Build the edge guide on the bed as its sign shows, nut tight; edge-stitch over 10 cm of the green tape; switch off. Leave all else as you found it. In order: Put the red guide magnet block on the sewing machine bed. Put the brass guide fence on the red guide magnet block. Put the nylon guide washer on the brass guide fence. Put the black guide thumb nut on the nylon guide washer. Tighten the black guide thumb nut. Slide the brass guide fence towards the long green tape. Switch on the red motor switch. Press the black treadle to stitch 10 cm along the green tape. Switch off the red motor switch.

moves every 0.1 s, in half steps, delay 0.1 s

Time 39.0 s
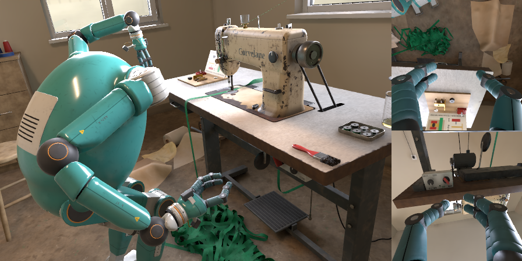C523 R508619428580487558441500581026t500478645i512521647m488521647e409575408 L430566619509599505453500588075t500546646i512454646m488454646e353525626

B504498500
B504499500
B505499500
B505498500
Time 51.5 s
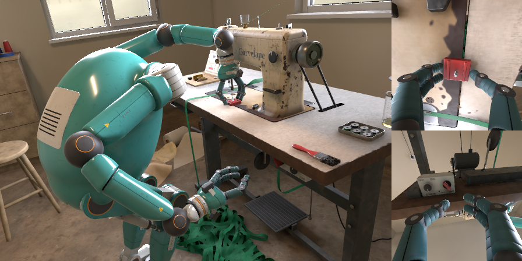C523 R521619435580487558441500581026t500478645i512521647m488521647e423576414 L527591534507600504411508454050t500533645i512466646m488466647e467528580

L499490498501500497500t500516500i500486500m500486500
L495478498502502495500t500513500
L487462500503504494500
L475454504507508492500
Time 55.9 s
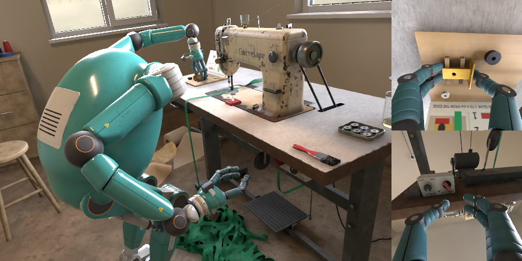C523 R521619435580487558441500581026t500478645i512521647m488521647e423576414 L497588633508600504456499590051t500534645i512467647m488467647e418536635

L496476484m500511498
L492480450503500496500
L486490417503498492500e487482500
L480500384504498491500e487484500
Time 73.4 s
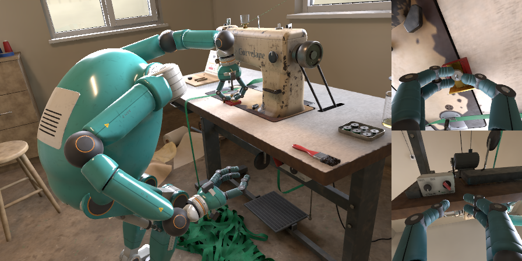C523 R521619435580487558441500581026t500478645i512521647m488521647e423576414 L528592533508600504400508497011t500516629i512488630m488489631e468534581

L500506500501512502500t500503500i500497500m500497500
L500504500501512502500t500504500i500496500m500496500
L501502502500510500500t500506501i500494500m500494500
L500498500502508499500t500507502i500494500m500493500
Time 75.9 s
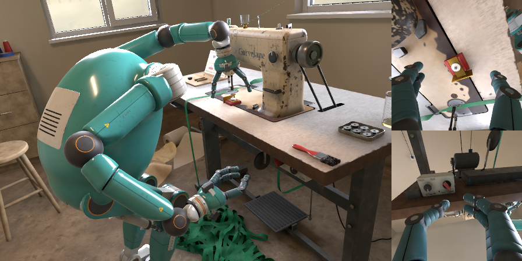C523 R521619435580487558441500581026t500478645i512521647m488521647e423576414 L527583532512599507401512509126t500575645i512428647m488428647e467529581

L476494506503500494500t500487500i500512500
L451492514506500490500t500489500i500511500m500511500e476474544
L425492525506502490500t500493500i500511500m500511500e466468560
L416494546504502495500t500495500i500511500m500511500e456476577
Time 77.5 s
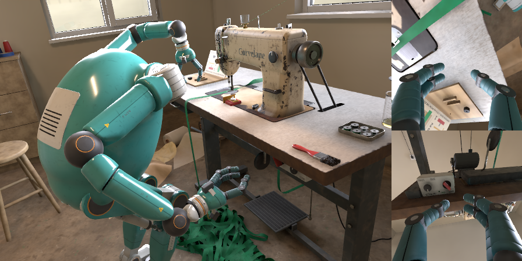C523 R521619435580487558441500581026t500478645i512521647m488521647e423576414 L487580593514598513402513512049t500535646i512469647m488470647e420527632

L488504616500500509500t500494499i500502500m500502500
L488502616500502509500t500499500i500498500m500498500
L488502616500502509500t500497500i500498500
L490502611499502507500
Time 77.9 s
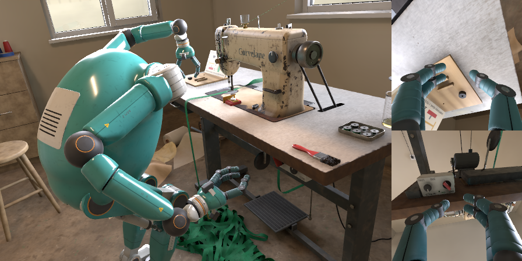C523 R521619435580487558441500581026t500478645i512521647m488521647e423576414 L484580618508599512401506513044t500532645i512472646m488472646e410531637

L492502606499500507500e484504504
L493502582501500506500
L495500555502500504500
L497500529
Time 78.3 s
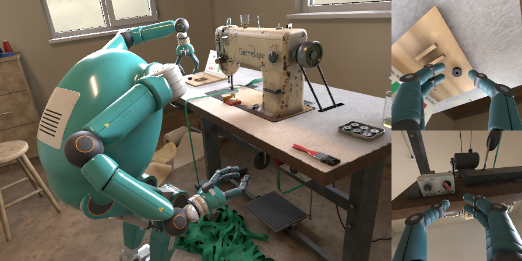C523 R521619435580487558441500581026t500478645i512521647m488521647e423576414 L482581640503599511401501513044t500531645i512470646m488470646e406532638

L499500512501500502500
hold
hold
L502512499502500499500t500498500i500502500m500502500
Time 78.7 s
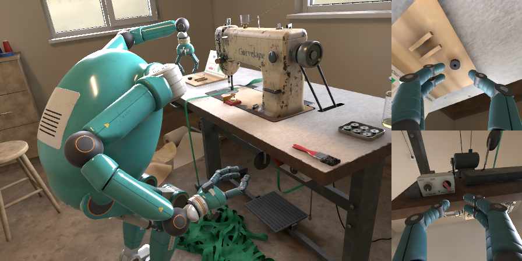C523 R521619435580487558441500581026t500478645i512521647m488521647e423576414 L482581643501599511401500514044t500531645i512470646m488470646e407533638

L504524498t500496500i500505500m500504500
L504530500t500496500
L504530500t500496500i500504500m500504500
L502526499t500496500i500504500m500504500
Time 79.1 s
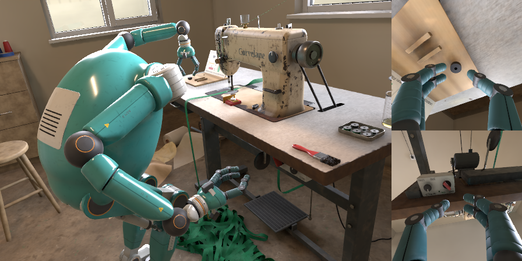C523 R521619435580487558441500581026t500478645i512521647m488521647e423576414 L483585643502599512401500514038t500528645i512474646m488473646e407534638

L500520500t500496500i500504500m500504500
L500512500t500496500i500504500m500504500
L500508500t500496500i500504500m500504500
Lt500496500i500504500m500504500
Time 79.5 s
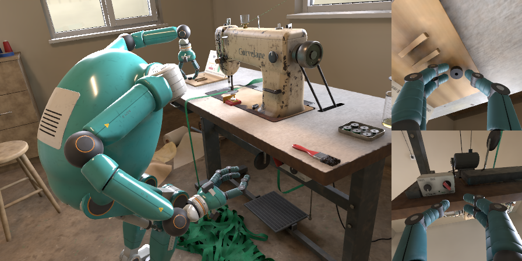C523 R521619435580487558441500581026t500478645i512521647m488521647e423576414 L483589643502599512401500514030t500524645i512477646m488477646e407536639

Lt500496500m500504500
Lt500496500i500504500m500504500
Lt500496500m500504500
Lt500496500i500504500m500504500
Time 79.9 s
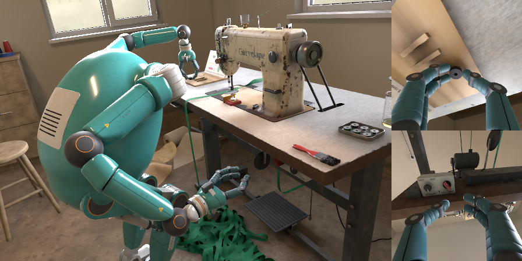C523 R521620435580487558441500581026t500478645i512521647m488521647e423576414 L483589643502599512401501514021t500519645i512480646m488481646e407537639

Lt500501500m500499500
Li500504501m500499500
hold
L498500501i500504500
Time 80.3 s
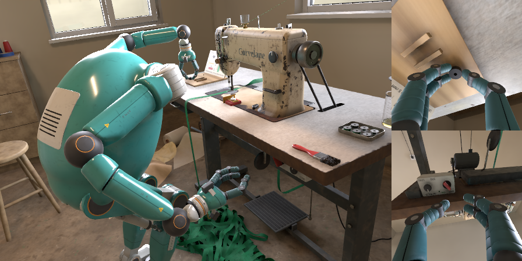C523 R521620435580487558441500581026t500478645i512521647m488521647e423576414 L483589643502599512401501514019t500518645i512482646m488482647e407537639

L497496499i500505500
L499486494i500506500
L501476484502500499500i500505500
L506478454503502496500t500497499i500501499m500502499
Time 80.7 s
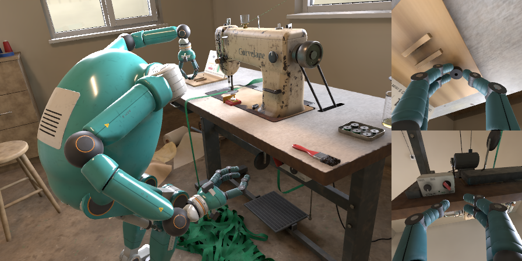C523 R521619435580487558441500581026t500478645i512521647m488521647e423576414 L483588643502599512401500514018t500519645i512486647m488482647e407536638

L510484423503502494500t500494498i500502498m500504499e506482495
L513494387503502494500e514480493
L516502366504502491500i500503499
L517508354504504491500t500495499i500504499m500504499
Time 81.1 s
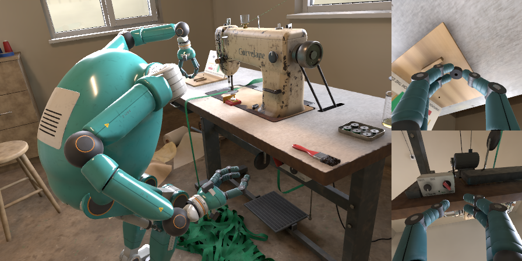C523 R521619435580487558441500581026t500478645i512521647m488521647e423576414 L484585628506599515401503515016t500518645i512487646m488483646e409533637

L515512355504504491500t500494498i500505498m500505498
L518512357504504491500t500493498i500506498m500506498e576490469
L526510358503502492500e590482456
L536504362502502495500i500505498
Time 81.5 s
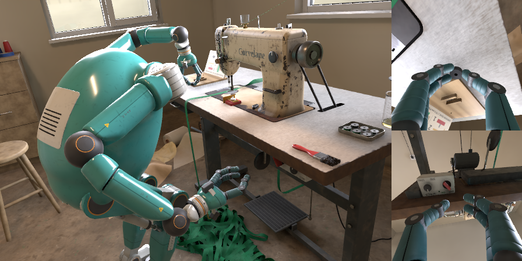C523 R521620435580487558441500581026t500478645i512521647m488521647e423576414 L488587597513597519402510518015t500517645i512487646m488483646e422531633

L547494365t500494498
L557486367499504498500
L561482369e597484400
L562482373498504501500e584480393
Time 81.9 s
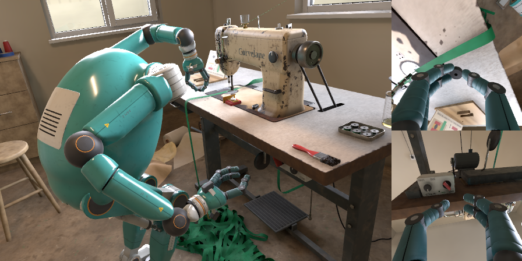C523 R521619435580487558441500581026t500478645i512521647m488521647e423576414 L497586568516597520403512520015t500517645i512487646m488483646e444527617

L565484378
L570490401496502505500t500493497i500506498m500506498
L574496421494502510500t500492497m500507498
L576502447493502513500t500490497i500507498m500508498
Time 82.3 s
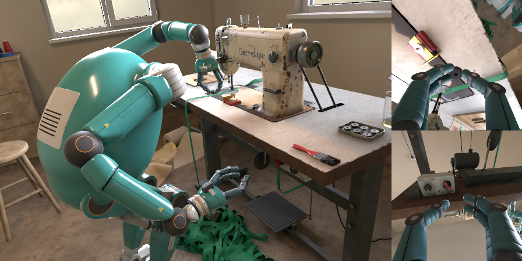C523 R521619435580487558441500581026t500478645i512521647m488521647e423576414 L511583542513597518403509521015t500517645i512487646m488483646e461525594

L574506464493502513500t500491497
L558506481494502510500
L539504489494500505500i500508497
L518500495496500502500t500493497i500506497m500507497
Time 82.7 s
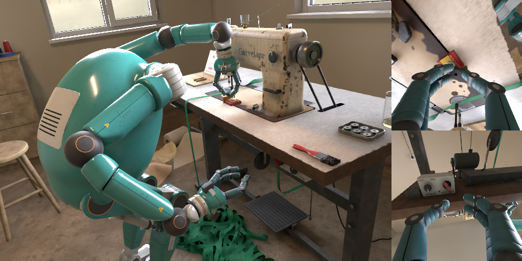C523 R521620435580487558441500581026t500478645i512521647m488521647e423576414 L525584533504599513403501522015t500517645i512487647m488483646e468530576

L506500499500500500500t500494498i500505498m500505498
hold
hold
hold
